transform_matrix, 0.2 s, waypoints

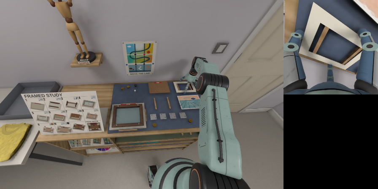R 648 -243 28, 0 1 -100, 1 100 1, 142, tips 0 -80 146, 72 39 146, -68 36 147. Base. Camera 43 205 737, 60 -4 -80, -7 -100 0
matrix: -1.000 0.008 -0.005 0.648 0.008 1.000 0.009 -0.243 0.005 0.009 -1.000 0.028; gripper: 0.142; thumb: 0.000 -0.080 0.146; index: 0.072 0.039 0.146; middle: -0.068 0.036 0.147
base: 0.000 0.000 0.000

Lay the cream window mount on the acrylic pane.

matrix: -1.000 -0.001 -0.004 0.646 -0.001 1.000 0.007 -0.239 0.004 0.007 -1.000 0.056; gripper: 0.128; thumb: 0.000 -0.079 0.147; index: 0.062 0.037 0.149; middle: -0.058 0.033 0.150
